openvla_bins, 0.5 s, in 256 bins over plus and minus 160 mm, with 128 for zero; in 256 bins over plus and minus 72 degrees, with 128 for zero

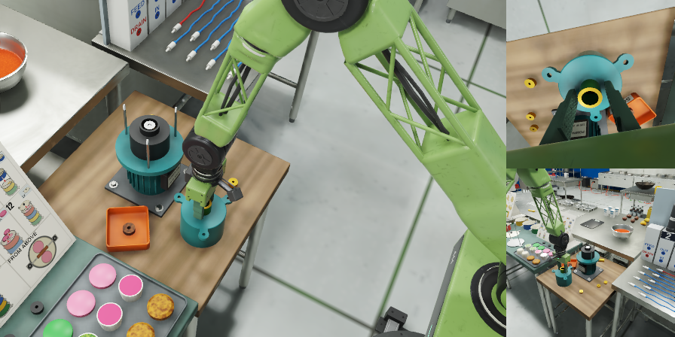R -116 92 1309, -12 61 78, -37 70 -61, 46. Base. Camera 1190, 12 -61 -78

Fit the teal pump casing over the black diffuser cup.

128 129 130 128 128 128 15 128 128 128
